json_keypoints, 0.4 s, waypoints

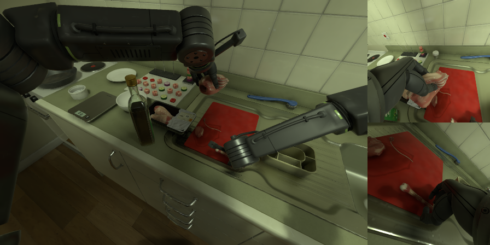R 441 -182 4, 3 4 -100, 79 -61 0, 12, tips 14 22 90, 15 56 91, 5 36 62, -9 33 55, -18 33 50. L 538 -83 268, 10 -46 -88, -98 -21 0, 3, tips 15 -25 104, 19 -42 106, 5 -40 106, -11 -39 102, -24 -40 91. Base. Head 1 44. Camera 137 0 491, 72 1 -70, 2 -100 0
{"right": {"points": [437.5, -186.7, 124.3, 428.6, -171.8, 4.4, 453.8, -191.4, 4.4], "thumb": [14.0, 21.9, 90.3], "index": [14.5, 56.4, 91.3], "middle": [5.0, 36.5, 62.4], "ring": [-8.6, 33.4, 55.1], "little": [-17.7, 33.0, 50.4]}, "left": {"points": [525.7, -28.6, 374.4, 526.5, -85.8, 268.3, 549.1, -80.8, 268.3], "thumb": [15.0, -25.3, 104.4], "index": [18.7, -42.1, 105.5], "middle": [5.1, -40.0, 106.0], "ring": [-11.1, -38.8, 102.1], "little": [-24.1, -39.6, 91.2]}, "base": [0.0, 0.0, 0.000], "head": [0.016, 0.768]}

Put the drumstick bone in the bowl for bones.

{"right": {"points": [437.8, -186.6, 114.5, 429.0, -171.6, -5.3, 454.3, -191.3, -5.4], "thumb": [14.0, 21.8, 90.3], "index": [13.7, 56.5, 91.3], "middle": [4.8, 36.4, 62.6], "ring": [-8.7, 33.3, 54.9], "little": [-17.4, 33.1, 50.5]}, "left": {"points": [525.4, -28.5, 374.7, 527.6, -85.4, 268.6, 547.5, -81.1, 268.7], "thumb": [16.2, -52.8, 93.3], "index": [15.4, -24.2, 96.5], "middle": [3.9, -31.5, 101.5], "ring": [-10.0, -35.9, 100.6], "little": [-22.7, -39.4, 91.7]}, "base": [0.0, 0.1, 0.000], "head": [0.018, 0.768]}
